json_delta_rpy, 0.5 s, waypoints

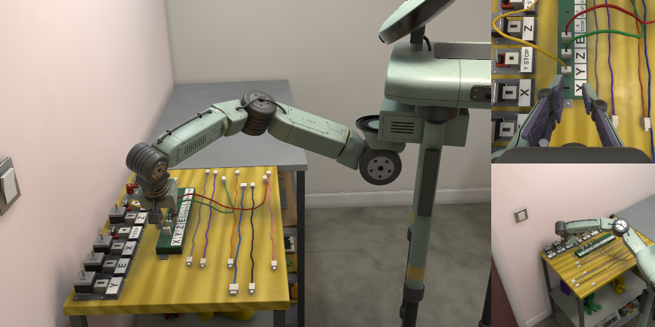R 721 312 103, 16 -47 -87, -95 -30 -2, 27. Base. Camera 150 1279 754, 31 -85 -42, -95 -32 -5

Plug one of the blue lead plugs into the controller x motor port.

{"arm": {"position": {"x": -76.2, "y": 31.2, "z": 20.3}, "rotation": {"roll": 27.7, "pitch": 8.6, "yaw": 2.1}, "grip": 0.42}, "base": {"forward": -0.2, "left": 0.1, "turn_left": 0.0}}
